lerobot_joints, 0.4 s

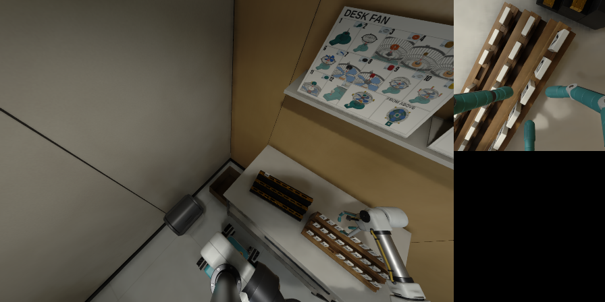R joints 75 61 -75 104 83 -93 41, 565 -370 174, 0 0 -100, 100 1 0, 50, tips 0 -31 200, 27 16 200, -27 16 199. Torso joints 433. Base. Camera 35 37 1127, 41 38 -83, 67 -74 -1
{"j1.pos": 74.5, "j2.pos": 61.3, "j3.pos": -74.7, "j4.pos": 103.6, "j5.pos": 82.6, "j6.pos": -92.9, "j7.pos": 40.6, "grip.pos": 28, "thumb_x.pos": 0.0, "thumb_y.pos": -31.3, "thumb_z.pos": 199.8, "index_x.pos": 27.1, "index_y.pos": 15.8, "index_z.pos": 199.8, "middle_x.pos": -26.9, "middle_y.pos": 15.9, "middle_z.pos": 199.3, "t1.pos": 433.3, "forward.pos": 0.0, "left.pos": 0.0, "turn_left.pos": 0.0}

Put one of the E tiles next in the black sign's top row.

{"j1.pos": 72.8, "j2.pos": 61.0, "j3.pos": -75.4, "j4.pos": 103.5, "j5.pos": 81.3, "j6.pos": -90.9, "j7.pos": 41.2, "grip.pos": 16, "thumb_x.pos": 0.0, "thumb_y.pos": -18.2, "thumb_z.pos": 199.8, "index_x.pos": 16.2, "index_y.pos": 9.1, "index_z.pos": 199.8, "middle_x.pos": -17.1, "middle_y.pos": 9.7, "middle_z.pos": 199.3, "t1.pos": 433.5, "forward.pos": 0.0, "left.pos": -0.2, "turn_left.pos": 0.0}
